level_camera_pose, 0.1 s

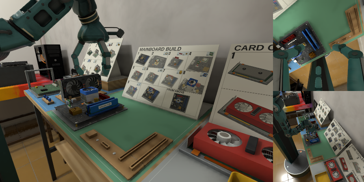R -140 70 499, 2 100 -4, -26 -3 -97, 89, tips 0 -53 153, 46 27 152, -46 26 153. Base. Camera 1060, -1 29 96, 100 2 0
R465517375502600496474497403089t500500500i500500500m500500500 B500500500

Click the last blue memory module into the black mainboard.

done
